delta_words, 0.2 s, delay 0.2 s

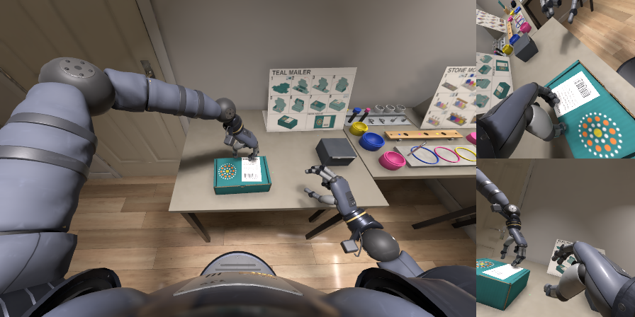R 235 462 257, -53 54 65, 4 -76 65, 50, tips 15 14 124, 24 79 125, 6 79 125, -10 40 66, -21 39 59. L 19 509 397, -21 98 -2, -98 -21 -6, 43, tips 15 -19 124, 23 -77 126, 6 -77 126, -10 -40 66, -22 -39 59. Base. Head 0 53. Camera 605, 0 80 61, 100 0 0

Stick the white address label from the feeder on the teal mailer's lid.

R right 0 tipaway 0t500500500i500500500m500500500r500500499l500500500 L left 20 down 13 near 8 tipaway 0 close 3t500501500i500503499m500502499r500500500l500500500 B500500500 E501500
